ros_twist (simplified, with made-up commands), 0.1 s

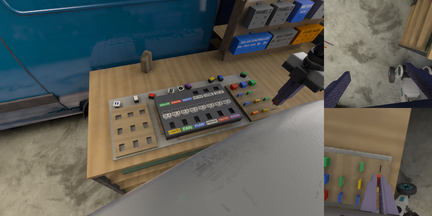R 238 -590 77, 0 0 -100, -98 21 0, 6. L 349 400 276, 0 0 -100, 20 -98 0, 128. Base. Head -28 53. Camera 135 -34 505, 53 -28 -80, -47 -88 0

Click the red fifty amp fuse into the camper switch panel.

right_twist: {linear: {x: 0.118, y: 0.211, z: 0.020}, angular: {x: 0.00, y: 0.00, z: 0.00}}
right_gripper: {position: 0.000}
left_twist: {linear: {x: 0.000, y: 0.000, z: 0.000}, angular: {x: 0.00, y: 0.00, z: 0.00}}
left_gripper: {position: 0.128}
cmd_vel: {linear: {x: 0.000, y: 0.000}, angular: {z: 0.00}}
head: {pan: 0.00, tilt: 0.00}
